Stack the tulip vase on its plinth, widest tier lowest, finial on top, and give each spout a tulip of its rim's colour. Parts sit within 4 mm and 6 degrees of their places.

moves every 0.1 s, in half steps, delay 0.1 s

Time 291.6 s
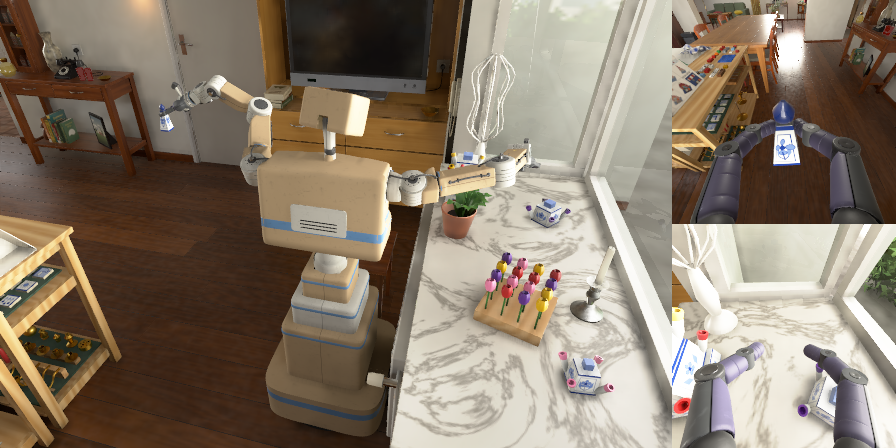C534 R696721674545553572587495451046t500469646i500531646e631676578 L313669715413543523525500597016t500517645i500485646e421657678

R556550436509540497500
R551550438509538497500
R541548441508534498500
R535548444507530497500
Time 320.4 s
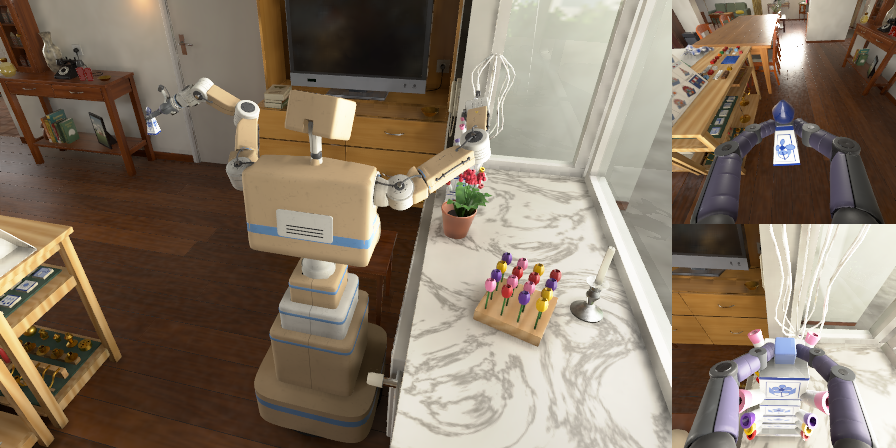C534 R642677704525544586596500472017t500484646i500518646e610658590 L301669708413543523525500597016t500517645i500485646e409657671

hold
hold
R497500498
R496504499
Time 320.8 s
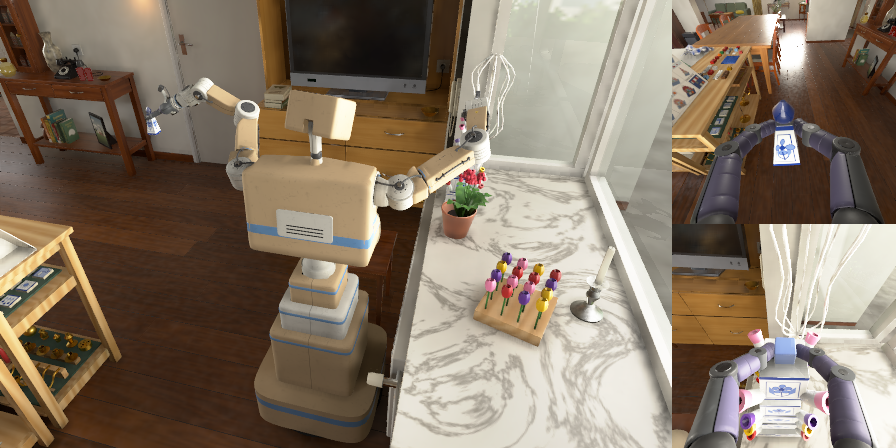C534 R642677704525544586596500472017t500484646i500518646e610658590 L301669708413543523525500597016t500517645i500485646e409657671

R496506499t500522490
R497508498
R498508496501500503500
R499508497
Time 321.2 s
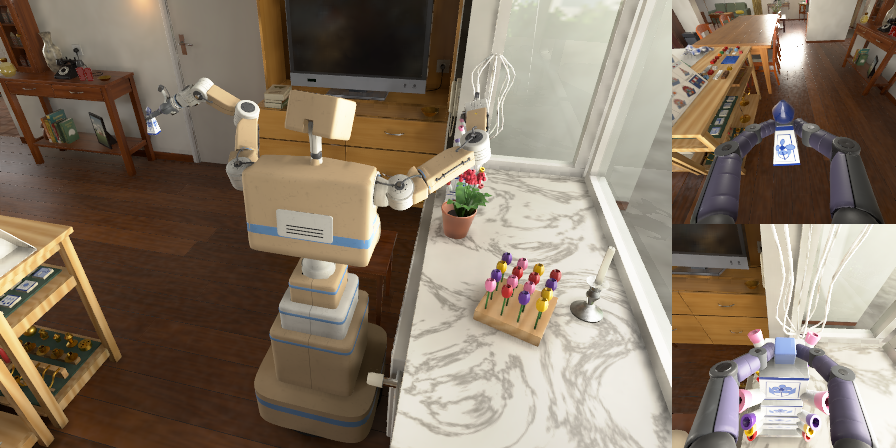C534 R641679704525544586596500472017t500484646i500518646e611659590 L301669708413543523525500597016t500517645i500485646e409657671

R499508497500500500500
R499508497
R499508497
R498508496
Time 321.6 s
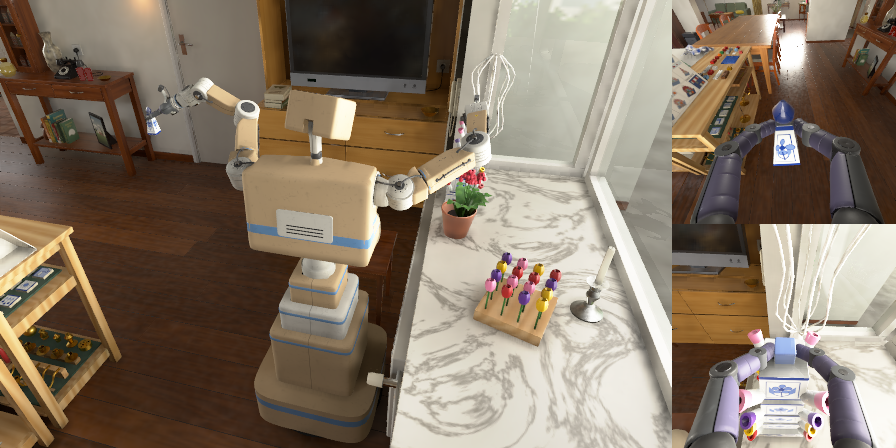C534 R641681704525544586596500472017t500484646i500518646e611660590 L301669708413543523525500597016t500517645i500485646e409657671

R498508496
R498508496
R499508497
R499508497
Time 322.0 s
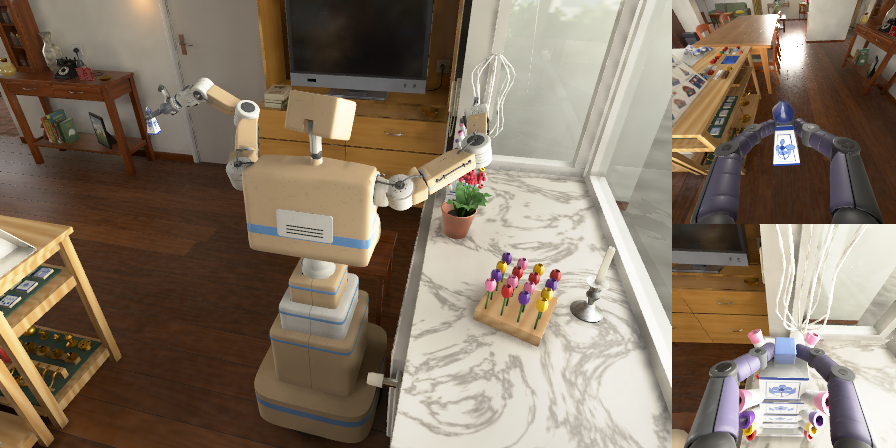C534 R641684704525544586596500472017t500484646i500518646e612662590 L301669708413543523525500597016t500517645i500485646e409657671

R499506497
R499496497
hold
hold
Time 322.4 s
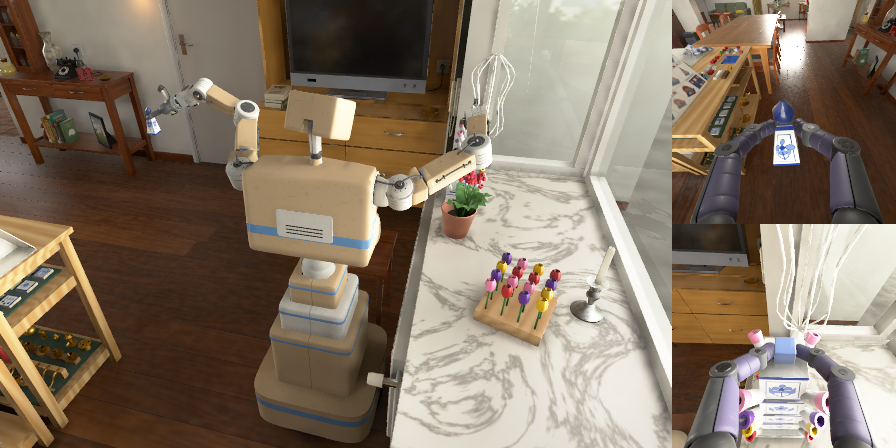C534 R641685704525544586596500472017t500484646i500518646e612662590 L301669708413543523525499597016t500517645i500485646e409657671

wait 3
R498498499t500517493i500474488
Rt500506498i500491497
Rt500499500i500501500
Rt500497500i500503500
Rt500495500i500504500
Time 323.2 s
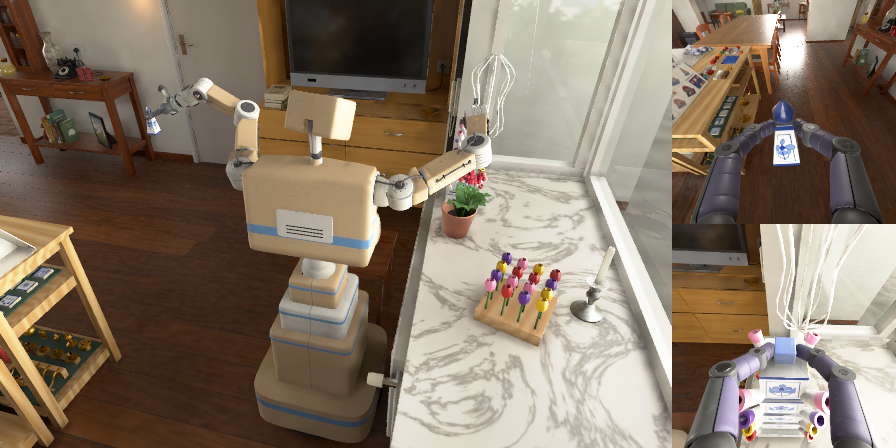C534 R641684705525544586596500472020t500483646i500519647e612662590 L301669708413543523525499597016t500517645i500485646e409657671

Rt500490500i500508500
Rt500492500
Rt500496500i500504500
hold
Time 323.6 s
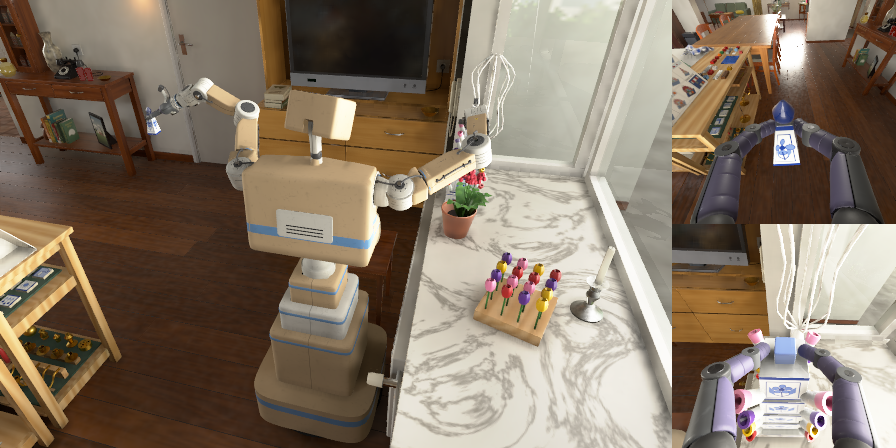C534 R641685705525544586596500472035t500474646i500526647e612662590 L301669708413543523525500597016t500517645i500485646e409657671

Ri500499500
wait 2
R496474488
R493454481
R488446475496502499500
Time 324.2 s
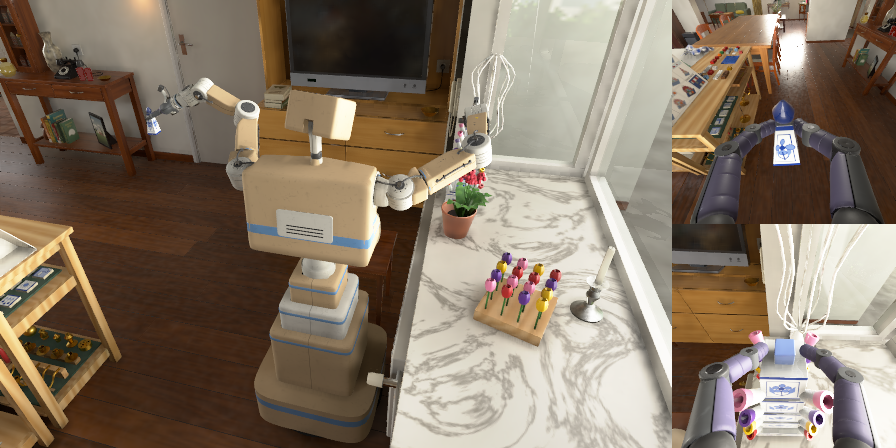C534 R641681703525544586596500472036t500473646i500526647e612661589 L301669708413543523525500597016t500517645i500485646e409657671

R481454471491502499500
R468466462487502498500
R454482450481504500500
R437498439472506499500
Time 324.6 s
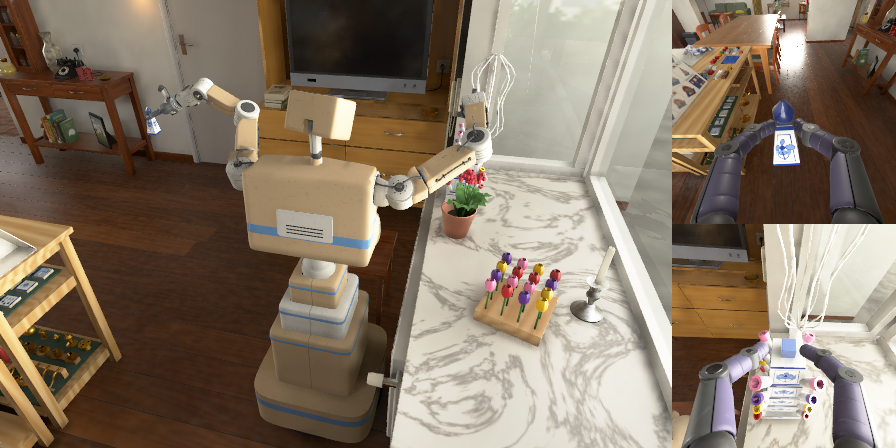C534 R636674697527550583596497471036t500473646i500526647e610655587 L301669708413543523525500597016t500517645i500485646e409657671

R424512433465506499500
R419522430462504499500e468450505
R421530431458504501500e457440507
R426534434457504503500e449438512
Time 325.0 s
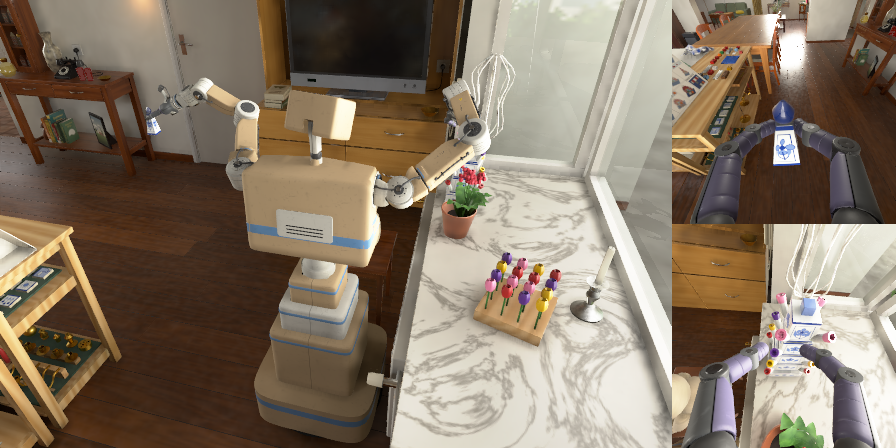C534 R621678683530567568595489469036t500473646i500526647e607647585 L301669708413543523525500597016t500517645i500485646e409657671

R425536436456504505500e446442517
R426538437458502506500e446450520
R429540441458498509500e448458521
R429542441460496510500e452468521
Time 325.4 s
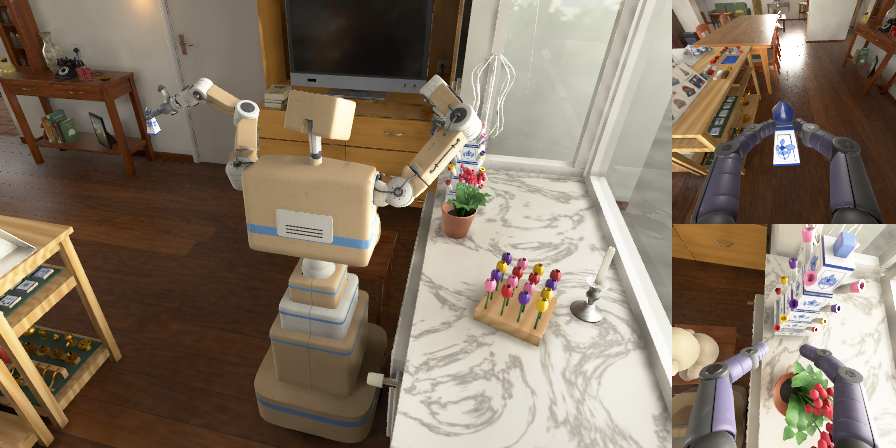C534 R605686670529584545594483471036t500473646i500526647e597636586 L301669708413543523525500597016t500517645i500485646e409657671

R427546440459494511500e457474522
R428548438461490512500e465480520
R427548440462488514500e476490522
R422550437463484516500e486500522
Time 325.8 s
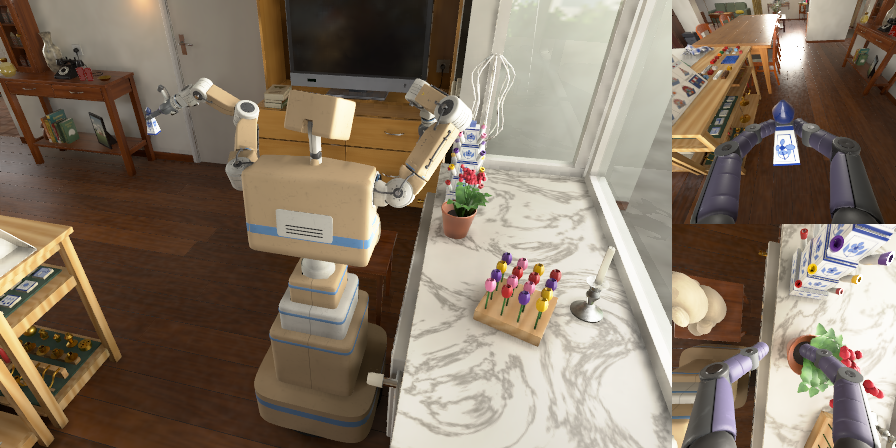C534 R590696657521595522597483482036t500473646i500526647e589630589 L301669708413543523525500597016t500517645i500485646e409657671

R424552438467480517500e488500514
R423554435470476516500e495502511
R423554435473474516500e503510514
R421556434475470517500e512518522
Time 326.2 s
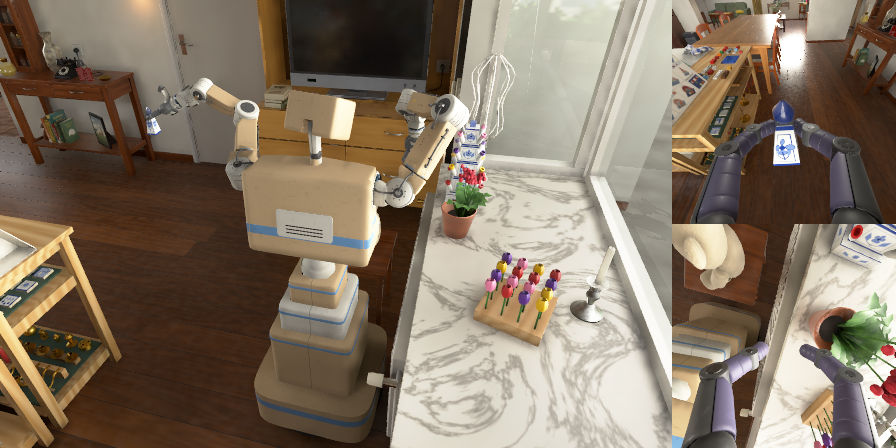C534 R574707644510599502599490499036t500473646i500526647e587629590 L301669708413543523525500597016t500517645i500485646e409657671

R421558434478468515500e516526527
R422556437484468513500
R422556437485468512500
R427550440489472510500
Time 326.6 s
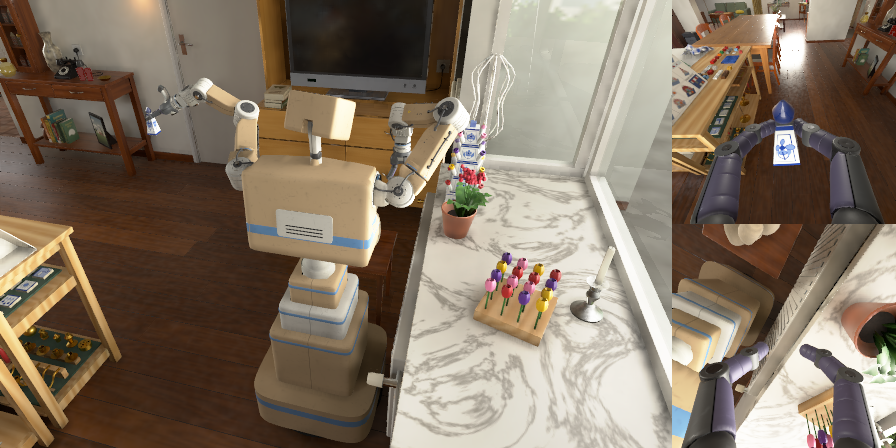C534 R557719630503599490598499522036t500473646i500526647e589633595 L301669708413543522525500597016t500517645i500485646e409657671

R435544445492476509500
R451534458495482508500
R463526469497488505500
R480512482
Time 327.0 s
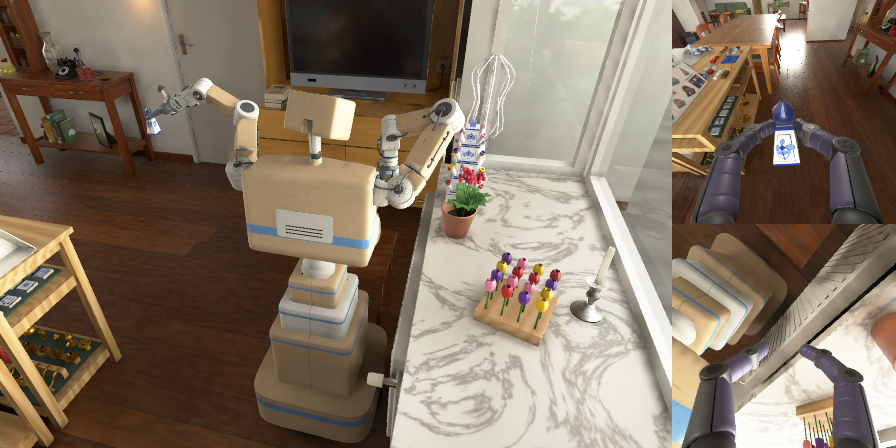C534 R545727621502599485593504537036t500473646i500526647e588636601 L301669708413543523525500597016t500517645i500485646e409657671

hold
R501498496499500502500
hold
hold
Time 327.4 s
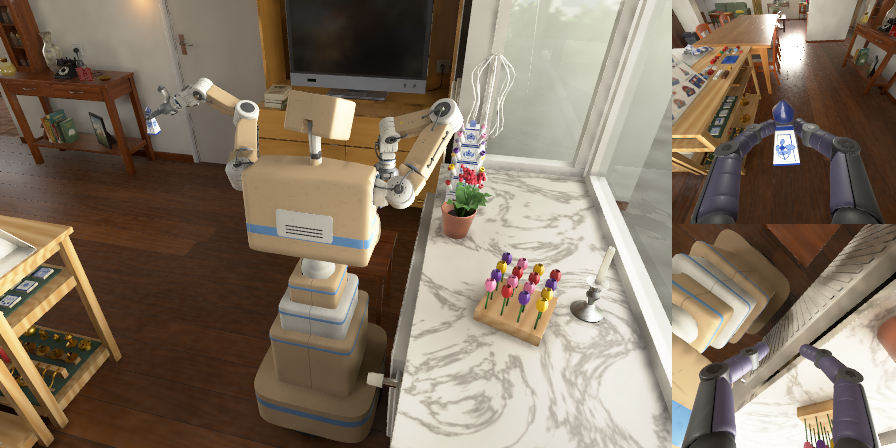C534 R544729619501599485592505538036t500473646i500526647e587637602 L301669708413543523525500597016t500517645i500485646e409657671

R501494498 L502490497
R501484498e506500509 L501480496e497492501
R499474497e510494514 L501470496e496482499
R499464497e509486515 L502462497e496472499
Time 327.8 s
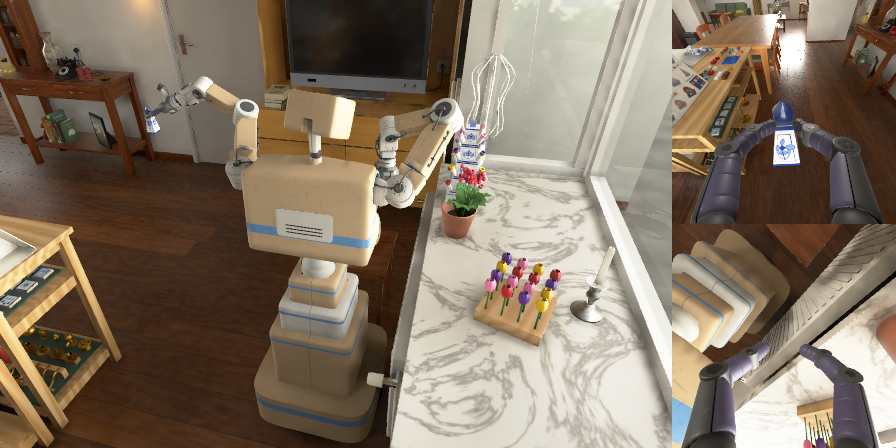C534 R544726620501599485592505538036t500473646i500526647e588637603 L301667708413543522525499597016t500517645i500485646e409656670

R499456497e507478512 L502456497e497464498
R501448498e506472506 L502446497e493458496
R502446497e504470505 L502442497e492456495
R501450496e504470505 L502446497e493458496
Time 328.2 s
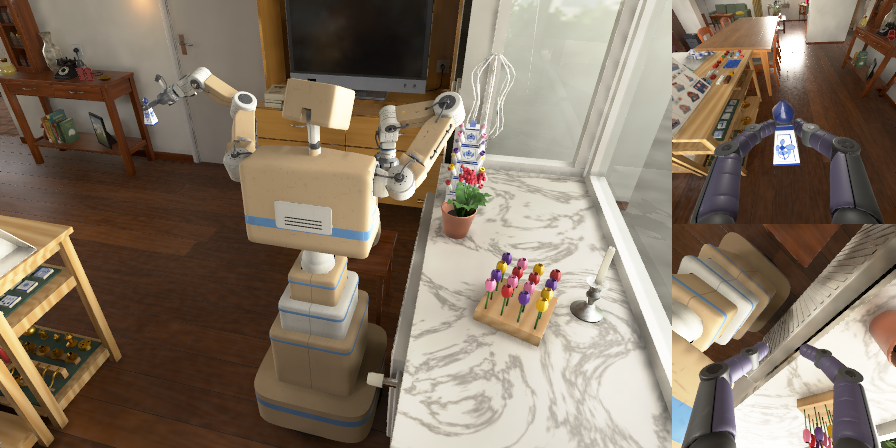C534 R544717620501599485592505538036t500473646i500526647e589632604 L301657708413543522525499597016t500517645i500485646e408648670

R499454497e501470506 L502452497e495460497
R501460498e501472506 L501458496e497464498
R501462498e501472506 L502460497e498466499
R502464497e501472506 L502460497e498466499
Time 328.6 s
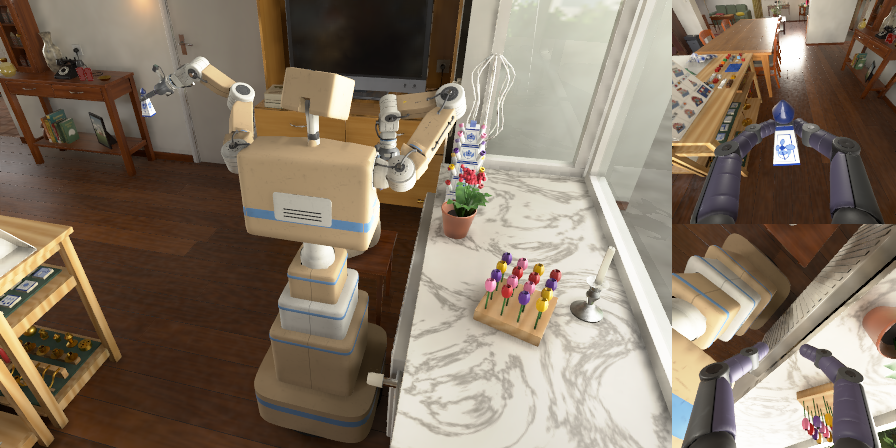C534 R543708619501599484592505538036t500473646i500526647e590625605 L301648708413543522525500597016t500517645i500485646e407640669

R502462497e501470506 L502458497e498464499
R501456496e501468506 L502454497e497460498
R499456497e499468504 L502456497e497462498
R501458498e499468504 L502456497e497462498
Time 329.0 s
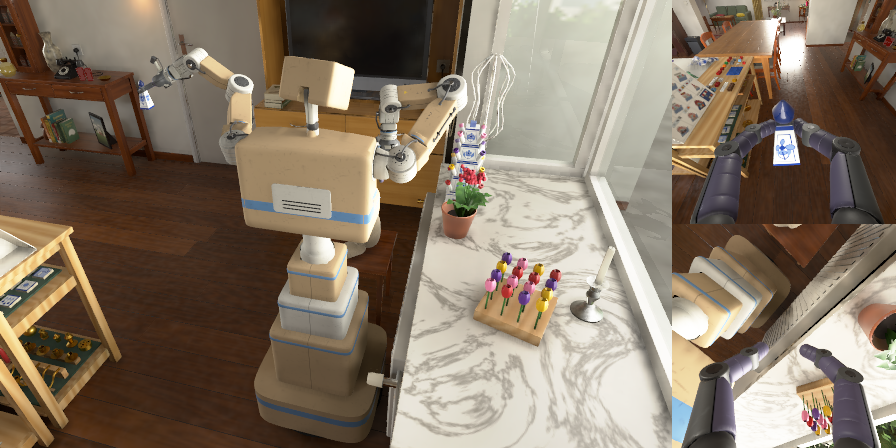C534 R543699619501599485592505538036t500473646i500526647e590619605 L301640708413543523525499597016t500517645i500485646e407632668

R502462497e501470506 L502460497e498464499
R502458497e501468506 L502454497e497462498
R502458497e501468506 L502454497e497462498
R499460497e500470507 L502458497e498464499
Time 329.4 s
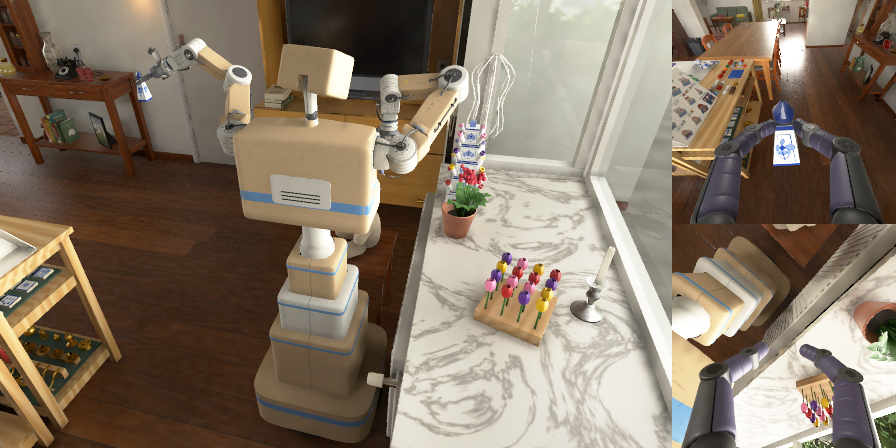C534 R544691619501599484592505538036t500473646i500526647e591612606 L301631708413543522525500597016t500517645i500485646e406624668

R499460497e500470507 L502458497e498462499
R502458497e501468506 L502456497e498462499
R502456497e501468506 L502454497e496462499
R502456497e500468507 L502452497e496460499
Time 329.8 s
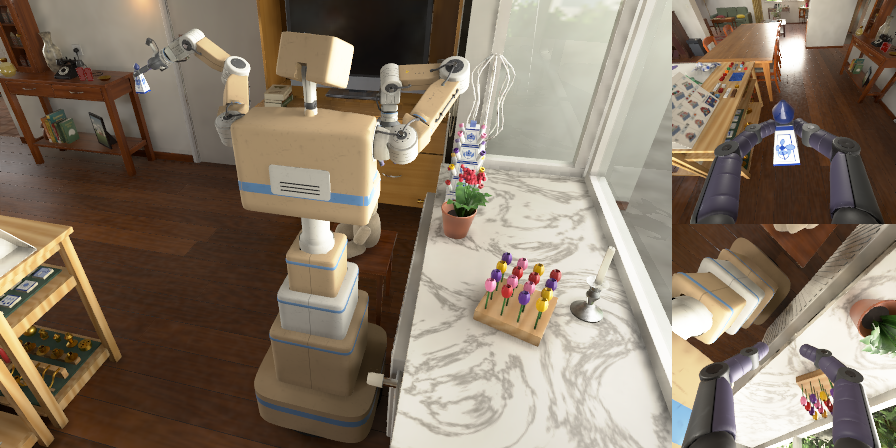C534 R544682620501599484592505538036t500473646i500526647e591605607 L301623708413543523525500597016t500517645i500485646e406616668

R499458497e500470507 L502454497e498460499
R499458497e500470507 L502456497e498462499
R502458497e500468507 L502456497e497462501
R502464497e500468507 L502462497e499466502
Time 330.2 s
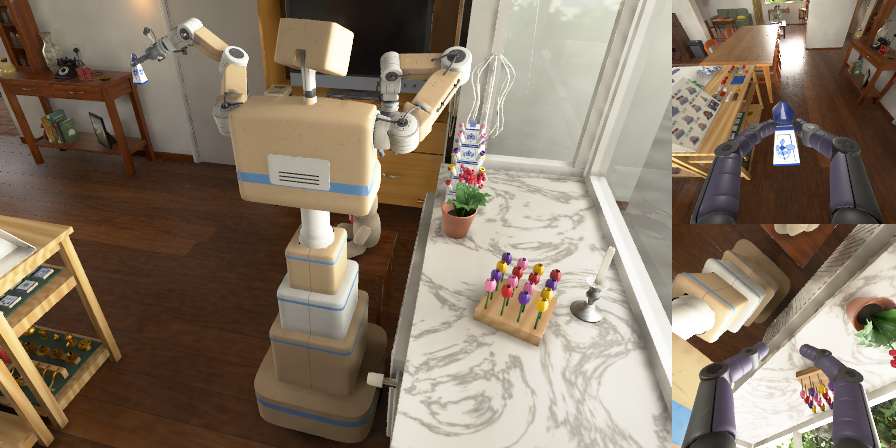C534 R543674620501599484592505538036t500473646i500526647e591598608 L301614708413543523525500597016t500517645i500485646e406607667

R502470497e500470507 L503468495e501472503
R501480496e499480504 L503478495e501484503
hold
hold
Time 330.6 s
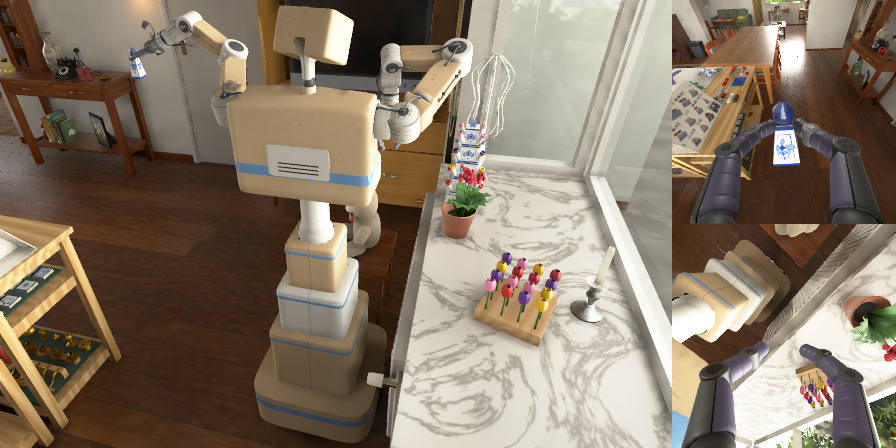C534 R543669619501599484592505538036t500473646i500526647e591592608 L301609708413543523525500597016t500517645i500485646e406601668

hold
hold
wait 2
B499501494
B497502482
